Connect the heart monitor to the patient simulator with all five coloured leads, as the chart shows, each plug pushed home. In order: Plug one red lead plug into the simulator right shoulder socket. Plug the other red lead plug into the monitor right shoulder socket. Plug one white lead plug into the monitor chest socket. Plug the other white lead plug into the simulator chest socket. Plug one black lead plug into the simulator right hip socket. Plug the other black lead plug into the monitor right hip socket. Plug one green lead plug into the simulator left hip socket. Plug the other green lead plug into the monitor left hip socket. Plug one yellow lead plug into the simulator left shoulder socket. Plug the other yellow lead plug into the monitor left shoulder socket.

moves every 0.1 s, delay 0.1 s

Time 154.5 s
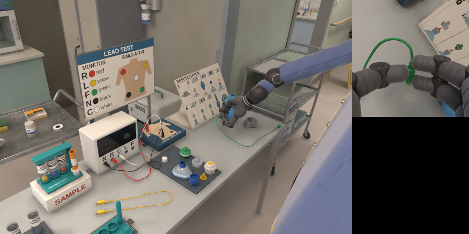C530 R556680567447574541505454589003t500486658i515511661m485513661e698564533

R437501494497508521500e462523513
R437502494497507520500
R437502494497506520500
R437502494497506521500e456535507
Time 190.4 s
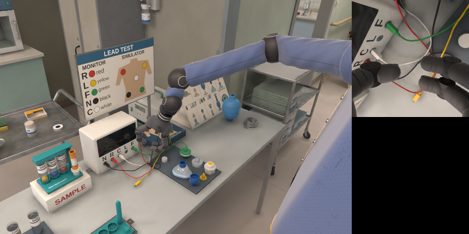C530 R470684505462592512591539487024t500475659i515522660m485523661e601576539

R491522453487510489500
R491524456485512488500
R492526460484513488500
R494523474483513488500
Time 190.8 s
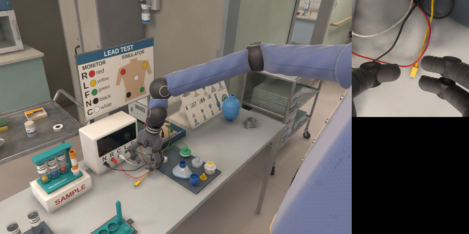C530 R466695486478597497591520464024t500475659i515522660m485523661e584584531

R498520488484512489500
R499510496490508494500
hold
hold
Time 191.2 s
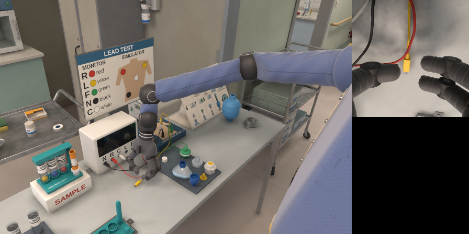C530 R466702481488597481586501449024t500475659i515522660m485523661e577592526

hold
hold
hold
R499500500
R499501500
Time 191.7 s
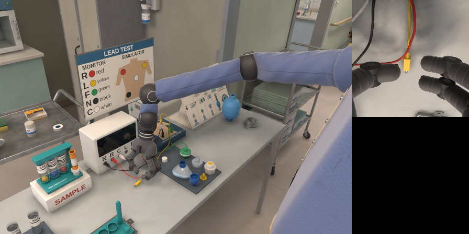C530 R465702481488597481586501450024t500475659i515522660m485523661e577592525

hold
hold
R494503492500499500500t500502500i500499500m500499500e492507496
R489509486500498500500
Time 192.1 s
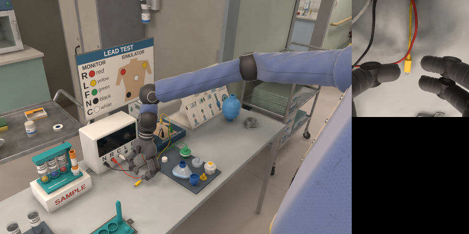C530 R465702481488597481586501450024t500475659i515522660m485523661e575593525

R488514484500498500500
R490513487500498500500i500499500
R495514491
R499510497
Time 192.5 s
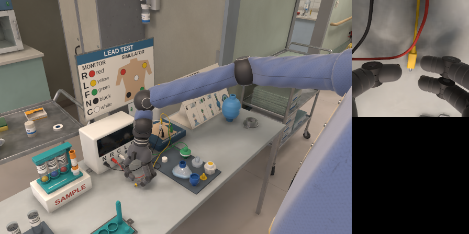C530 R460708476488597480588501452022t500477659i515521660m485522661e571596521

R503505503
R505501506
R506499508
R506499509
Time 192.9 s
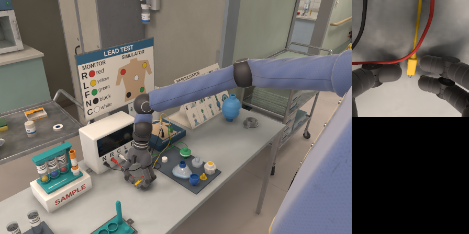C530 R461711476488597480588501453022t500477659i515521660m485522661e571597521

R505498508
R504498507
R502499502
R500499498
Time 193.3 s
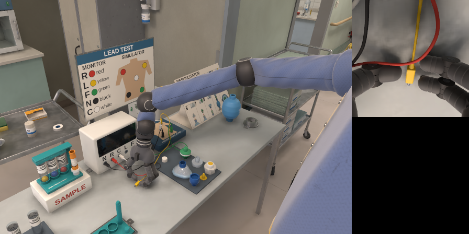C530 R463711481488597480588501453022t500477659i515521660m485522661e574597523

R499499497
hold
hold
hold
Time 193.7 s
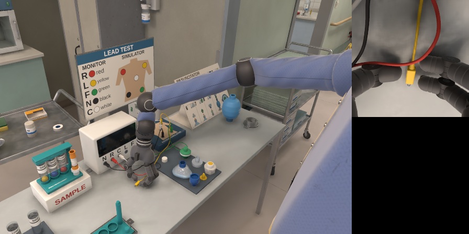C530 R463711480488597480588501453022t500477659i515521660m485522661e574597523

hold
R500498498
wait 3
R501500499501500500500
Rt500504500i500496500m500495500
R500500499t500505500i500495500
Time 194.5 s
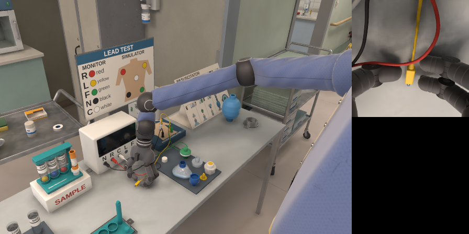C530 R463711480488597481588501453021t500477659i515521660m485522661e574597523

Ri500495500m500494500
Rt500504500i500495500m500494500
Rt500503499i500495500m500494499
Rt500504499i500495500m500494499
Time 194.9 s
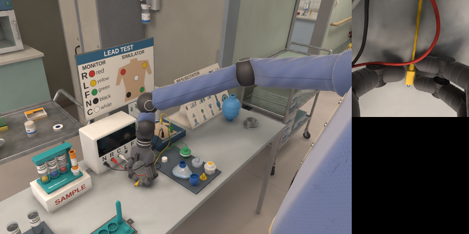C530 R463711480488598481588501453009t500483659i515515660m485514661e574597523

Rt500504500i500495500m500495500
Rt500499500i500495500m500500499
Rt500500499i500499499m500499499
Rt500504497i500497498m500496498
